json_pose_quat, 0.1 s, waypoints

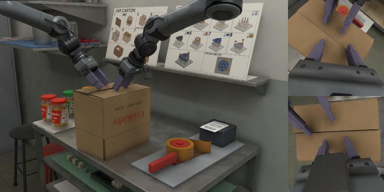R 553 -65 269, 25 52 -82, 90 -44 0, 46. L 547 9 274, -4 -67 -74, -100 7 -1, 63. Base. Camera -528 -327 525, 95 15 -26, 15 -99 1
{"right": {"position": [0.553, -0.065, 0.269], "rotation": [0.161, -0.808, -0.505, -0.256], "gripper": 0.046}, "left": {"position": [0.547, 0.009, 0.274], "rotation": [0.262, 0.634, -0.684, 0.248], "gripper": 0.063}, "base": [0.000, 0.000, 0.000]}

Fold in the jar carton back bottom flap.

{"right": {"position": [0.552, -0.067, 0.264], "rotation": [0.159, -0.811, -0.504, -0.253], "gripper": 0.047}, "left": {"position": [0.522, 0.012, 0.272], "rotation": [0.262, 0.635, -0.684, 0.243], "gripper": 0.080}}
